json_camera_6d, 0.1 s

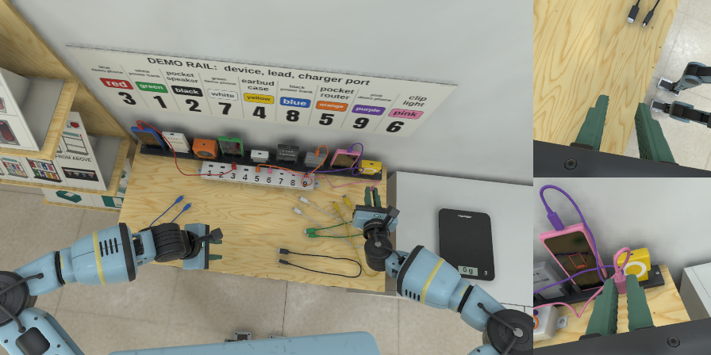R 310 43 1016, 11 -73 67, 99 12 -4, 11. L -138 200 949, 41 26 88, 3 95 -30, 30. Base. Camera 1123, 0 -30 -95
{"right": {"position": [0.310, 0.043, 1.016], "rotation": [0.052, -0.673, -0.738, 0.992, 0.119, -0.039], "gripper": 0.011}, "left": {"position": [-0.138, 0.200, 0.949], "rotation": [0.913, -0.149, -0.380, 0.032, 0.954, -0.297], "gripper": 0.030}, "base": [0.000, 0.000, 0.000]}

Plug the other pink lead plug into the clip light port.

{"right": {"position": [0.310, 0.043, 1.016], "rotation": [0.051, -0.673, -0.738, 0.992, 0.119, -0.040], "gripper": 0.000}, "left": {"position": [-0.138, 0.200, 0.949], "rotation": [0.912, -0.150, -0.381, 0.033, 0.954, -0.297], "gripper": 0.030}, "base": [0.000, -0.008, 0.000]}
